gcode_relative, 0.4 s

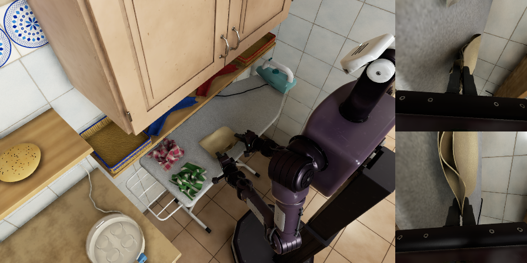R 468 -57 917, 90 3 -43, 43 3 90, 4. L 454 98 915, 86 -32 -39, 43 3 90, 4. Base. Camera -28 653 2140, 44 -38 -81, -67 -74 -2

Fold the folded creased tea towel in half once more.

T1 G91 G1 X-34.5 Y-3.1 Z-14.0 A0.6 B-8.0 C0.1 S0.0
T2 G91 G1 X-32.6 Y-3.2 Z-13.8 A0.4 B-7.6 C-0.1 S0.3
